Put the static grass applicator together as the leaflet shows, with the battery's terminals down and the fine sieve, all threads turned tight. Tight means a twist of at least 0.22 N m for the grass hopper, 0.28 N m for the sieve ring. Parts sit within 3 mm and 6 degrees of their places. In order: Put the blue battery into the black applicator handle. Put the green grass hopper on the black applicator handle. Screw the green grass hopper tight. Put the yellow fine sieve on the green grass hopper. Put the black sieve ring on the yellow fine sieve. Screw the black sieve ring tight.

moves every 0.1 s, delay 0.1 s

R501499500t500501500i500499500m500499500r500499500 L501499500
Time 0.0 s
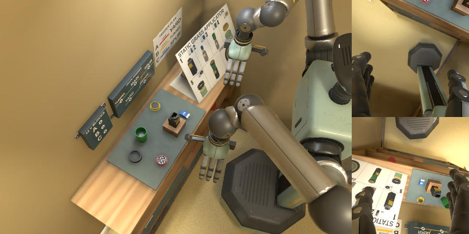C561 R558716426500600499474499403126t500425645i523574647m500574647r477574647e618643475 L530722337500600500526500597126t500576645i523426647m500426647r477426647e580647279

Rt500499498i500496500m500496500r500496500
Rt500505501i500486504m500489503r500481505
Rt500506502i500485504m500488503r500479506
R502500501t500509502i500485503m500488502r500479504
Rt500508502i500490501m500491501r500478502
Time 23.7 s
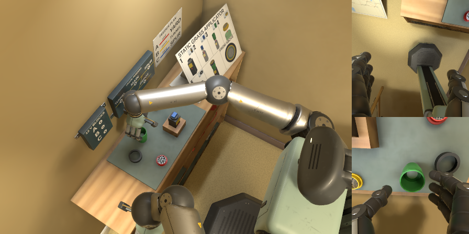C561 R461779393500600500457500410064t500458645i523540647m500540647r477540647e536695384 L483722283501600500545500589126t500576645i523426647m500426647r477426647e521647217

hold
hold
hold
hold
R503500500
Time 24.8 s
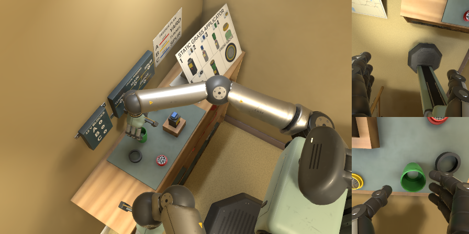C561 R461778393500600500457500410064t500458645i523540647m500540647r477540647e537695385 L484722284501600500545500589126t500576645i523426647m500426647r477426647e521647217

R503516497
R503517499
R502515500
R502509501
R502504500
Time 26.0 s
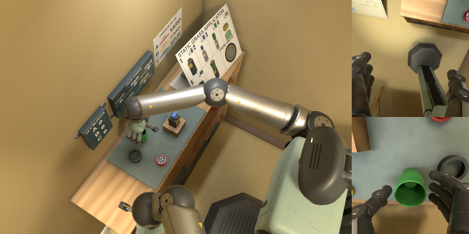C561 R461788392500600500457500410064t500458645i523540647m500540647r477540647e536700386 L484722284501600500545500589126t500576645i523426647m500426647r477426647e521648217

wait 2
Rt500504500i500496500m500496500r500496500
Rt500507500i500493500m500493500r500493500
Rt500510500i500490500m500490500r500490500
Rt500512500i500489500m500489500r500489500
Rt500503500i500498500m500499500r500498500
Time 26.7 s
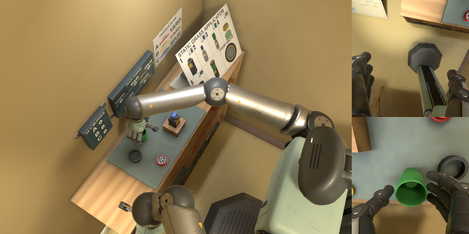C561 R461788392500600500457500410051t500465645i523533647m500533647r477533647e536700386 L484722284501600500545500589126t500576645i523426647m500426647r477426647e521647217

Rt500507498i500497499m500497499r500497499
Rt500513496i500496498m500493498r500496498
Rt500515496i500494498m500490498r500493498
R502496501500497500500t500515497i500493499m500487498r500493499
R503491502500491500500m500484497r500493499
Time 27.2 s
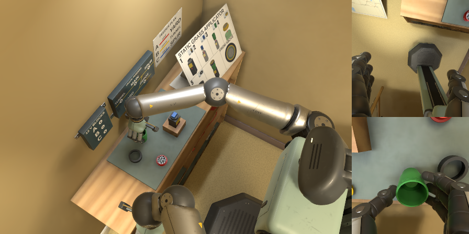C561 R461788392500600500457500410046t500470644i523527645m500534647r477528646e536700386 L484722284501600500545500589126t500576645i523426647m500426647r477426647e521648217

R505482505500482500500i500495500m500483497r500493499
R508474509500472500500t500514497r500493499
R511468513500465500500i500497499
R515467515500462499500
R519468516499461499500e515475512
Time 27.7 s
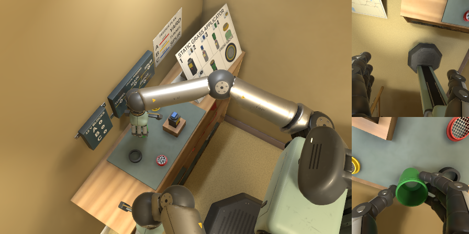C561 R464777396500600500497500400046t500470645i523523646m500533647r477526646e540690388 L484722284501600500545500589126t500576645i523426647m500426647r477426647e521647217

R522470515499461500500e517478517
R524472514500461500500e520477516
R526473513500461499500e521478514
R528475511500461499500e522477513
R531477509500461499500e525480516
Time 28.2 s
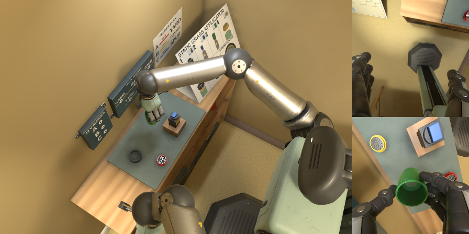C561 R475761403500600500566500425046t500470645i523523645m500533647r477526646e551675397 L484722284501600500545500589126t500576645i523426647m500426647r477426647e521648217

R533480508500460499500e527481516
R533483507499460499500e527483515
R532488505499461499500e526488516
R531495503500462499500
R524502502500467499500
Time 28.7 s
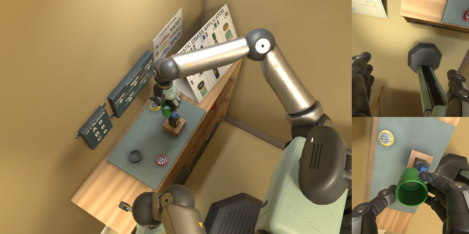C561 R494751407500600500600500497046t500470645i523523645m500533647r477526646e570663408 L484722284501600500545500589126t500576645i523426647m500426647r477426647e520647217

R514507500499477500500e507504510
R506507499499488500500e501509509
R502503500500496499500e498506504
R501500500e497502500
hold
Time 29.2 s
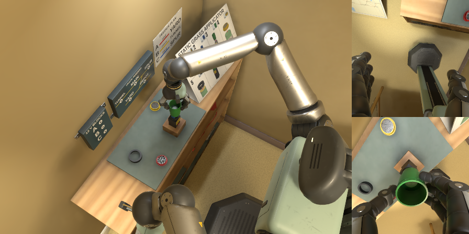C561 R499754408501600500596499527046t500470645i523523645m500533647r477526646e573665412 L484722284501600500545500589126t500576645i523426647m500426647r477426647e520647217

hold
hold
hold
R500499500
R500499499
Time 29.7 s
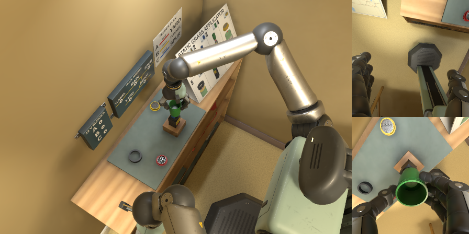C561 R499754407501600500596499527046t500470645i523523645m500533647r477526646e572665412 L484722284500600500545500589126t500576645i523426647m500426647r477426647e520647217

R501499499500500501500
hold
R501499500
hold
R500501498500500499500
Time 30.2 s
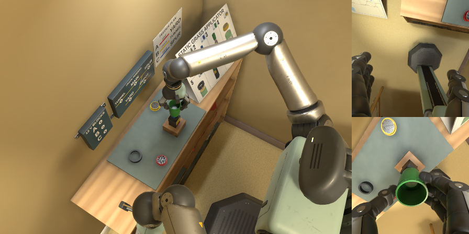C561 R499754407500600500596500527046t500470645i523523645m500533647r477526646e573665412 L484722284500600500545500589126t500576645i523426647m500426647r477426647e520647217

R499503496500498499500
R499506496500490499500
R500509498500480500500e495506500
R501507499499466500500e496505501
R502504499499454500500e497503500
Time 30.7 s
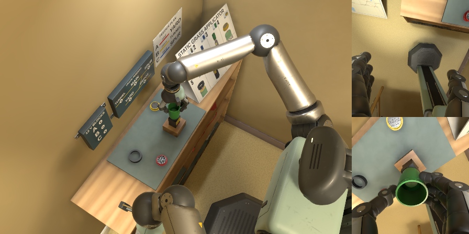C561 R498757406502600500588499547046t500470645i523523645m500533647r477526646e571666411 L484722284501600500545500589126t500576645i523426647m500426647r477426647e520648217

R502502499500449500500e497501499
R502501499500449500500e497504501
R501501499500449500500
R502502499500451500500
R502501499500460500500
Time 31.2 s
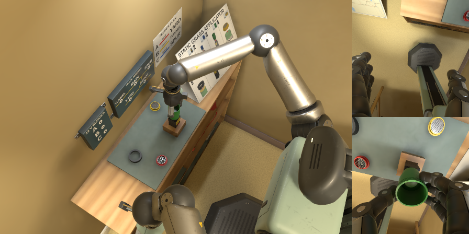C561 R498759406501600501511499599046t500470645i523523645m500533647r477526646e571667411 L484722284501600500545500589126t500576645i523426647m500426647r477426647e521648217

R502500500500473500500
R502500500500486500500
R501500500500495500500
hold
hold
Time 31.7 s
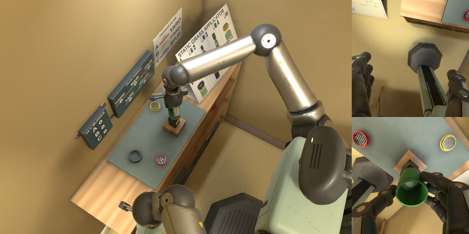C561 R498760406501600501476499597046t500470645i523523645m500533647r477526646e571664410 L484722284500600500545500589126t500576645i523426647m500426647r477426647e521648217

R502501500
R502502500500502500500
R501501500500512500500
R501500500500524500500
R501500501501537500500
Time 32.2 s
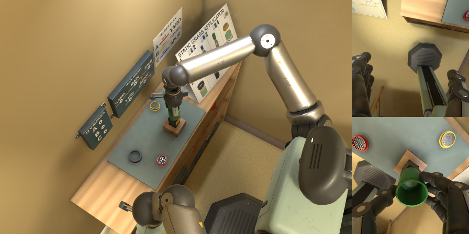C561 R498760406501600501495499600045t500470645i523523645m500533647r477526646e571666411 L484722284500600500545500589126t500576645i523426647m500426647r477426647e521648217

R501500501501547500500
R501500501500552501500
R501500501500552501500
R502500501501552500500
R502500500501552500500e496509504
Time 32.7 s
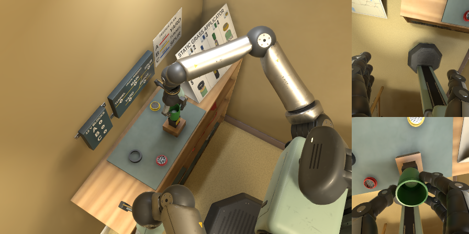C561 R498760406502600500571499570045t500470645i523523645m500533647r477526646e570671414 L484722284500600500545500589126t500576645i523426647m500426647r477426647e521648217

R502501500500552500500e499502501
R503500500500552500500
R503500500500552500500e500501501
R502501500500552500500
R502501500501552500500e500502501
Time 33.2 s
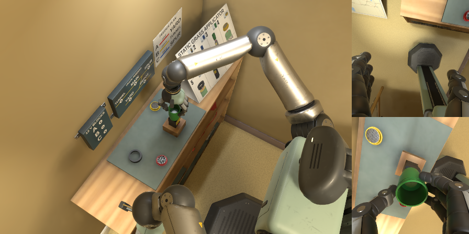C561 R498760406501600498595499469045t500470645i523523645m500533647r477526646e570673417 L484722284500600500545500589126t500576645i523426647m500426647r477426647e520647217

R502500500501552500500e501500500
R502500499500553500500e500502501
R502501499500552501500e501501501
R502501499500552501500
R502500498500553500500e500501500
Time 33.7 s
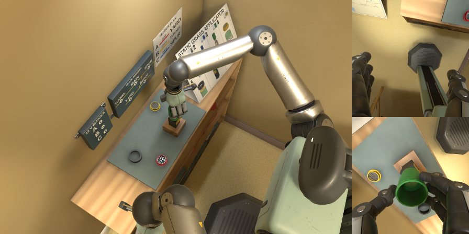C561 R499760406499600499527499404045t500470645i523523645m500533647r477526646e572674418 L484722284500600500545500589126t500576645i523426647m500426647r477426647e520648217

R502501498500553500500e499500499
R501501498500552500500e499499499
R501500498500551501500e499501500
R501500498500552501500e498502500
R500501499500552501500e497500498
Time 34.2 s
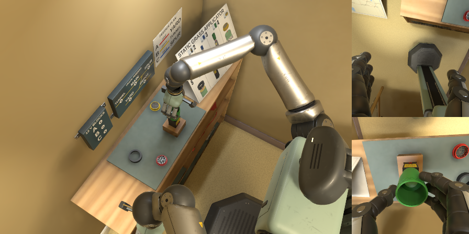C561 R499761406498600500442499419045t500470645i523523645m500533647r477526646e572673418 L484722284500600500545500589126t500576645i523426647m500426647r477426647e520647217

R500501499500553501500
R500500498500553500500e496500497
R500500499500553500500e496499496
R500501499500552501500e497497496
R500500499500552501500
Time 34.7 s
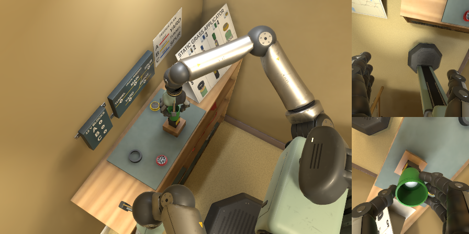C561 R499761405499600501401499515045t500470645i523523645m500533647r477526646e571673417 L484722284500600500545500589126t500576645i523426647m500426647r477426647e520647217

R500500500500552501500e495506500
R500501500500548501500
R500500500500531500500
R501500500500511500500
hold
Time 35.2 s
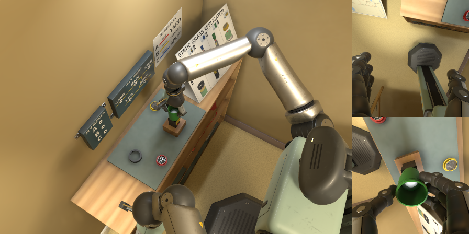C561 R499761405500600502432499573045t500470645i523523645m500533647r477526646e570675418 L484722284500600500545500589126t500576645i523426647m500426647r477426647e520648217

hold
Rt500511498i500498500m500488498r500495499
R501500500500498500500t500504500i500499500m500496500r500498500
R501500500500496500500t500499500i500501500m500501500r500501500
R501500499500493500500
R501500499500483500500t500499500i500501500m500501500r500501500
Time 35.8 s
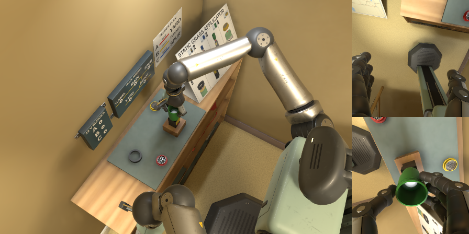C561 R499761405500600502428499569049t500468645i523524645m500535647r477527646e570675418 L484722284500600500545500589126t500576645i523426647m500426647r477426647e520648217

R501500500500471500500i500501500r500501500e501494497
R502500500500459500500t500497500i500503500m500503500r500504500
R502499500500450500500t500493500i500509501m500506500r500510500
R502499500499447500500t500493500i500510501m500505500r500510500e502490494
R502499501499446499500t500496500i500509501m500502500r500507500
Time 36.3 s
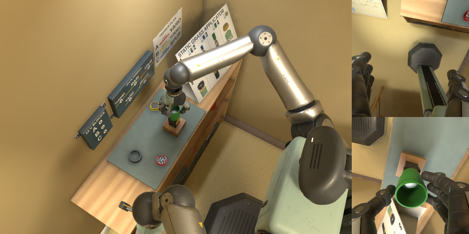C561 R499761405499600501400499498058t500463645i523531646m500539647r477534646e572671416 L484722284500600500545500589126t500576645i523426647m500426647r477426647e520647217

R502499501500445499500m500499500r500502501
R502499501500446500500m500498500r500500501e499499499
R501499501500446500500m500497500r500499500
R501500501500446499500e497502499
R501499501500445499500
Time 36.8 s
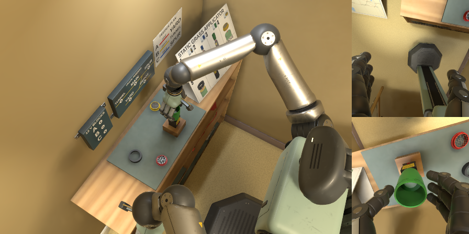C561 R499761406499600500451499413058t500462645i523536646m500537647r477536647e572669415 L484722284500600500545500589126t500576645i523426647m500426647r477426647e520647217

R500499501500446500500e497502499
R500499500500446500500r500501500
R501500500500446499500e496502498
R500499499500446500500
R500499499500446500500e496502499
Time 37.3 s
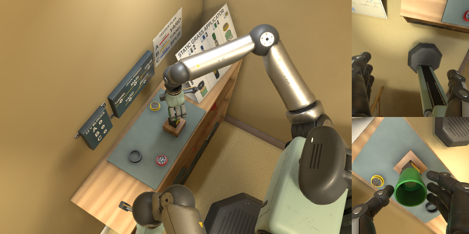C561 R499761406500600499549499413057t500462645i523536646m500537647r477536647e572669414 L484722284500600500545500589126t500576645i523426647m500426647r477426647e521648217

R500498499500445500500
R501500499500446500500e496501498
R501499499500447500500
R501499500500450500500e497503500
R501499500501469500500
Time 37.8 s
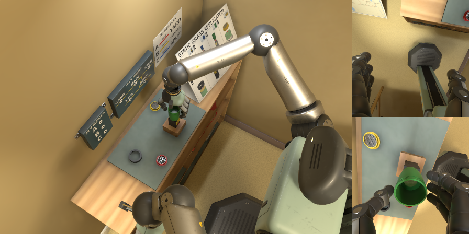C561 R498761406500600499600500495057t500462645i523536646m500537647r477536647e571669414 L484722284500600500545500589126t500576645i523426647m500426647r477426647e520647217

R501500500500489500500
R501499499
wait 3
Rt500504500i500497500m500496500r500496500
Rt500507500i500493500m500493500r500493500
R501499500500501500500t500510500i500490500m500490500r500490500
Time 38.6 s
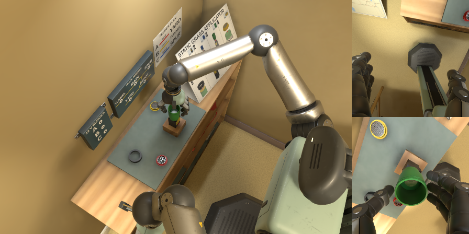C561 R498761406500600500600500504055t500463645i523535646m500535647r477535647e571669414 L484722284500600500545500589126t500576645i523426647m500426647r477426647e520647217

R501499500500502500500t500505500i500495500m500494500r500495500
R501500500500504500500t500500499i500495500m500500499r500495500
R501500500500508500500t500506499i500499500m500495499r500499500
R501499500501519500500t500513497i500496499m500492498r500496499
R502499500501532501500t500518495i500494498m500489498r500494498
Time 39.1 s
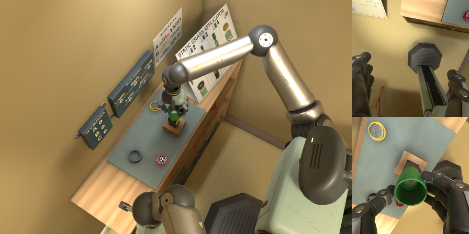C561 R498761406501600500600499493048t500468645i523527646m500533647r477527647e570670414 L484722284500600500545500589126t500576645i523426647m500426647r477426647e520647217

R502500500500543501500m500488497
R502499500500550501500t500516496i500493499m500485497r500494499
R502499501500553500500m500484497e498505502
R502499500500554500500r500496499e498500499
R501499499500553501500e498502500
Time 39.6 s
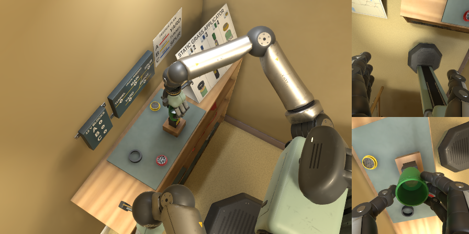C561 R498761406500600500558499419045t500470645i523525646m500533647r477524646e571673417 L484722284500600500545500589126t500576645i523426647m500426647r477426647e520647217

R502500500500553501500e499500499
R502500500500554500500
R502499500500554500500e498500499
R502500500500555501500
R502500499501553501500e499499499
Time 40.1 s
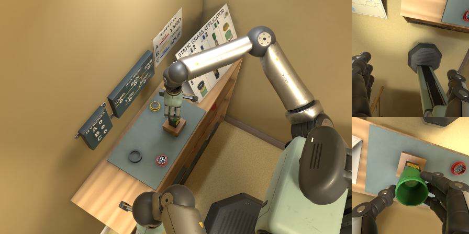C561 R499761406500600500462500408045t500470645i523525646m500533647r477524645e571674418 L484722284500600500545500589126t500576645i523426647m500426647r477426647e520647217

R502499499500554500500
R502499499500553500500e498501498
R502500499500554500500e498499497
R502500499501554500500e498498497
R501499499501554501500e497500498
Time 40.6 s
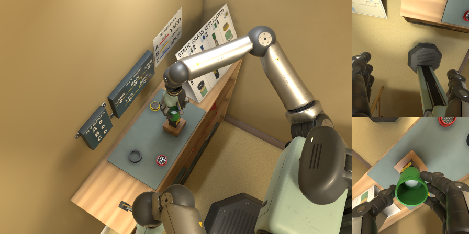C561 R499761406500600500401500484045t500470645i523525646m500533647r477524645e571673417 L484722284501600500545500589126t500576645i523426647m500426647r477426647e521647217

R501499499500554501500
R501500499500554500500e496509503
R501500499500551500500e496501498
R501499499500531500500
R501499499500511500500
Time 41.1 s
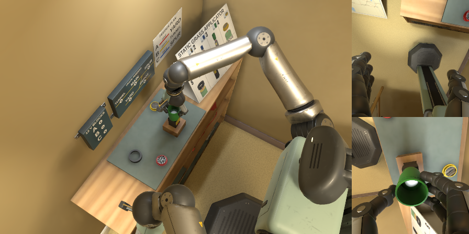C561 R499762406500600500430500572045t500470645i523525646m500533647r477524645e571675418 L484722284500600500545500589126t500576645i523426647m500426647r477426647e520647217

hold
hold
R501499499500499500500t500512497i500496499m500488498r500498500
Rt500504499i500499500m500496500r500499500
R501499500500497500500t500499500i500501500m500501500r500501500
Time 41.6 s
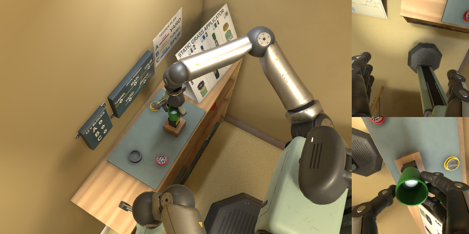C561 R499762406500600500433500574046t500470645i523525646m500533647r477524646e571675418 L484722284500600500545500589126t500576645i523426647m500426647r477426647e520647217

R501499500500493500500e499497497
R502500500500483500500t500499500i500501500m500501500r500501500
R502500500500472500500i500501500m500501500r500501500
R501499500500460500500t500497500i500503500m500503500r500504500e499492494
R501499501500450499500t500493500i500509500m500506499r500511500
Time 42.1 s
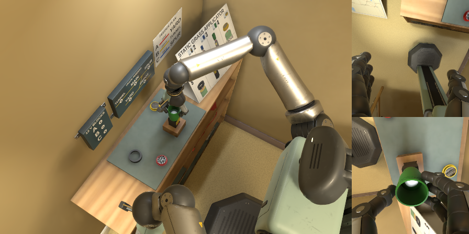C561 R499762406500600500412500548050t500468645i523527646m500536647r477525646e571672417 L484722284500600500545500589126t500576645i523426647m500426647r477426647e520647217

R502499500500446499500i500509500r500511501
R501499500500446500500t500496500m500502500
R501499501499446500500m500499500
R501499501500446499500m500497500e498501499
R501499501500446500500m500497500
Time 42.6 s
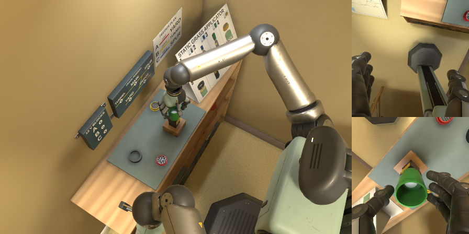C561 R499762406500600500408500460060t500462645i523536646m500540647r477536647e572668414 L484722284500600500545500589126t500576645i523426647m500426647r477426647e520647217

R501500500500446500500m500497500e498504501
R500499500500445500500
R500499500500446499500e496503499
R500499500500446499500
R501500500500446500500e497502499
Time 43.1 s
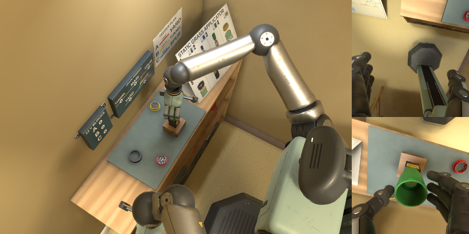C561 R499761406500600500498500400057t500462645i523536646m500537647r477536647e571669414 L484722284500600500545500589126t500576645i523426647m500426647r477426647e520647217

R501499500500445500500
R501499499500446500500e497501499
R500499498500447500500e496502499
R501500499500446499500e496503500
R501499499500446499500
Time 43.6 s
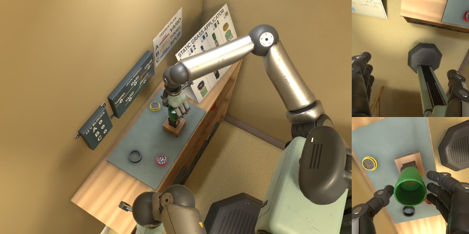C561 R498762406500600500585500447057t500462645i523536646m500537647r477536647e571669414 L484722284500600500545500589126t500576645i523426647m500426647r477426647e520647217

R501499499500449500500e498502499
R501499499500469500500
R501499500500489500500
hold
hold
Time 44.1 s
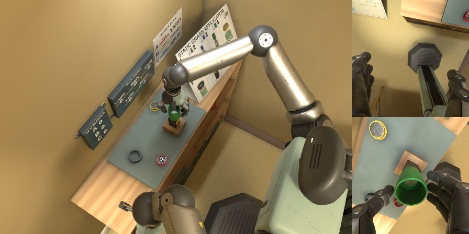C561 R498761406500600500600500503057t500462645i523536646m500537647r477536647e571669414 L484722284500600500545500589126t500576645i523426647m500426647r477426647e521648217

Rt500502500i500498500m500498500r500498500
Rt500505500i500495500m500495500r500495500
R502499500500501500500t500509500i500492500m500491500r500491500
R502499500500502500500t500505500i500495500m500495500r500495500
R501499500500504500500t500505500i500495500m500499500r500495500
R501500500500508500500t500501500i500499500m500499500r500499500
R501500500500520501500t500507499i500498500m500495499r500497499
